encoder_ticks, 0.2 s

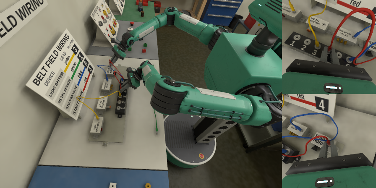R joints 91 49 -105 87 -91 31 3, 764 -257 919, 57 41 -72, 59 -81 0, 11. L joints 102 4 -119 95 -126 77 117, 658 -26 917, 69 18 -70, 25 -97 0, 11. Torso joints 604. Base. Camera 577 526 1591, -5 -61 -79, -100 -2 7
3082,2610,852,3037,1015,2405,2078,11,3208,2096,696,3131,617,2925,3381,11,604,0,0,2048

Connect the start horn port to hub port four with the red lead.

3067,2605,852,3025,1016,2394,2071,0,3196,2093,690,3121,611,2918,3381,0,603,0,0,2048
